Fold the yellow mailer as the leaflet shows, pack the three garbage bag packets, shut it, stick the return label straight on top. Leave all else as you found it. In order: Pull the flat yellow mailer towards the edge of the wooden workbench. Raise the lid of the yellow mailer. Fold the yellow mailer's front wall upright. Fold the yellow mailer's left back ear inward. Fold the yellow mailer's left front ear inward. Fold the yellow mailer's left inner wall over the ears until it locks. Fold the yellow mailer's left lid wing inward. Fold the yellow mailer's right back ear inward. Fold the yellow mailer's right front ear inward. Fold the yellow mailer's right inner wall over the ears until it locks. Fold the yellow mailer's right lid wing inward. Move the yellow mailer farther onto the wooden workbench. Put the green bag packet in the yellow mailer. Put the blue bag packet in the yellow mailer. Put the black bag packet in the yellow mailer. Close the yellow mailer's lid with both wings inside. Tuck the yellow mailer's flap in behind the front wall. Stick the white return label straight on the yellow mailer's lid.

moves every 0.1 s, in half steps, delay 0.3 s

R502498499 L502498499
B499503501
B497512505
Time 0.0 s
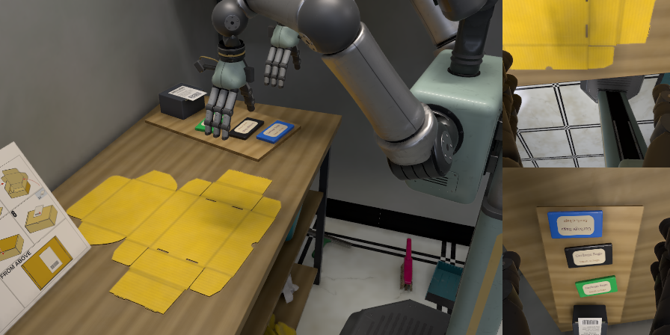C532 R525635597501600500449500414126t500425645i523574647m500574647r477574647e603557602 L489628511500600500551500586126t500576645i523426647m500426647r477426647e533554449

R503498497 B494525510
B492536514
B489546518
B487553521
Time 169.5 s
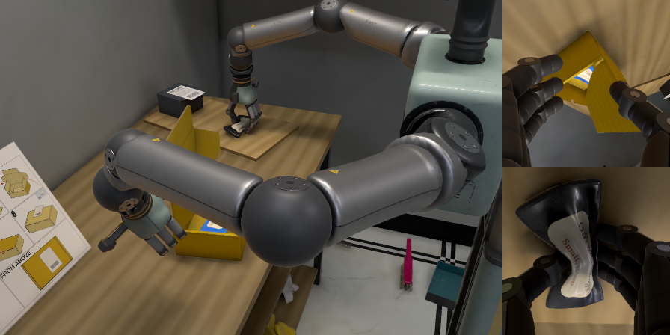C532 R493688618502600499590498456024t500476644i523517647m500518647r477517647e557590590 L454653440508582557432463564045t500532645i523470647m500470647r477470647e511582358

R504496500500500500500
R504490500501500502500
R506484499
R505470497
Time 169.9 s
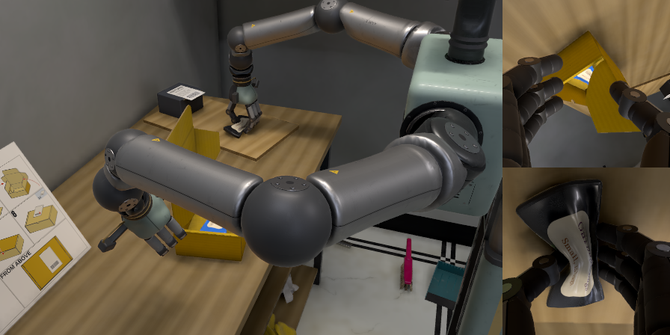C532 R493688618502600499590498456027t500474645i523518647m500518647r477518647e557590590 L454653441508582557432463564045t500532645i523470647m500470647r477470647e511582358

R503452498
R502456499
R502478499
Ri500498499
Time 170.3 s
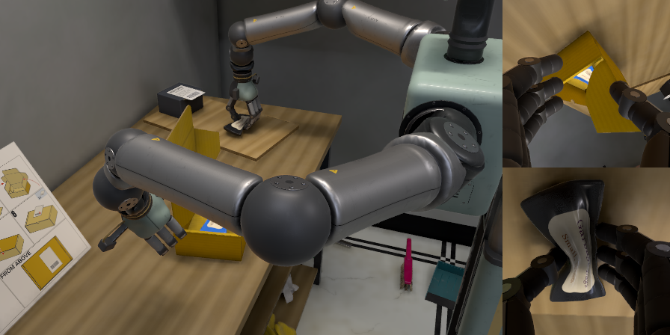C532 R493685618501600500590499456029t500472646i523518647m500518647r477518647e559587591 L454653441508582557432463564045t500532645i523470647m500470647r477470647e511582358

Rm500498499
R504498500
R505468497505500509500
R508416493514500520500
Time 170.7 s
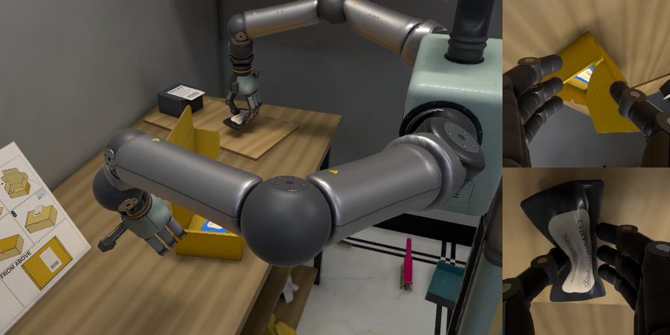C532 R493679618501600500590499456029t500472646i523518647m500518647r477518647e559585591 L454653441508582557432463564045t500532645i523470647m500470647r477470647e511582358

R512398468515498522500
R513424426510492513500
R510462393504488502500
R507488376498488497500
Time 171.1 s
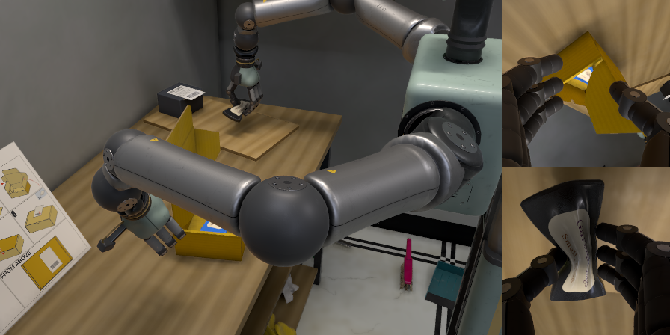C532 R493668617492600506589510456029t500472646i523518647m500518647r477518647e568579596 L454653441509582557432463564045t500532645i523470647m500470647r477470647e511582358

R507500371497488495500
R512504373496488493500
R514502372494486494500e463488473
R512500373494486494500e457476462
